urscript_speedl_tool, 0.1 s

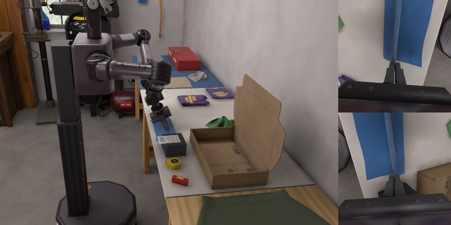R 19 829 1514, 40 92 7, 90 -40 16, 2. L -25 828 1738, 40 92 7, -90 40 -15, 2. Base. Camera 902, 2 43 90, 100 -4 0

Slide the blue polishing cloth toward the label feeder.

speedl(in_tool([0.007, -0.085, 0.034, -0.22, 0.01, 0.00]), a=5) # right
rq_move(255) # right
speedl(in_tool([0.001, 0.089, 0.023, 0.19, -0.05, 0.02]), a=5) # left
rq_move(254) # left
set_base([0.000, 0.000, 0.00])
